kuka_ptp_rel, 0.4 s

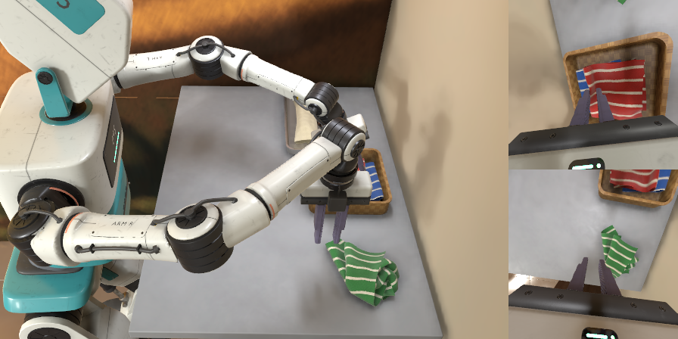R joints 108 24 -100 61 -74 96 -48, 577 -192 132, -1 -1 -100, 99 -10 0, 27. L joints 99 4 -109 44 -86 62 -54, 722 66 54, 45 -4 -89, -89 10 -45, 16. Torso joints 302. Base. Camera 357 -829 938, 8 72 -68, 99 -10 0

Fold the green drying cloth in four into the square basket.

L: PTP_REL {A1 -0.51, A2 -0.32, A3 -0.45, A4 -0.65, A5 -1.48, A6 -2.51, A7 0.58}
